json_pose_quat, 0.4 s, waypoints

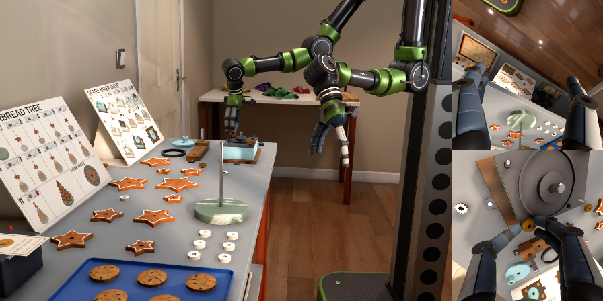R 618 -77 939, 9 29 -95, 29 90 31, 20, tips 0 -19 146, 12 18 147, -12 18 147. L 336 446 983, 0 0 -100, -39 92 0, 126, tips 0 75 145, 12 -74 147, -12 -74 147. Base. Camera 574 1664 1302, 4 -97 -25, -100 -4 1
{"right": {"position": [0.618, -0.077, 0.939], "rotation": [0.022, 0.154, 0.976, 0.154], "gripper": 0.020, "thumb": [0.000, -0.019, 0.146], "index": [0.012, 0.018, 0.147], "middle": [-0.012, 0.018, 0.147]}, "left": {"position": [0.336, 0.446, 0.983], "rotation": [0.001, 0.197, -0.980, 0.001], "gripper": 0.126, "thumb": [0.000, 0.075, 0.145], "index": [0.012, -0.074, 0.147], "middle": [-0.012, -0.074, 0.147]}, "base": [0.000, 0.000, 0.000]}

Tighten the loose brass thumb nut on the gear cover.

{"right": {"position": [0.625, -0.077, 0.939], "rotation": [-0.061, -0.390, 0.908, 0.140]}, "left": {"position": [0.336, 0.447, 0.983]}}
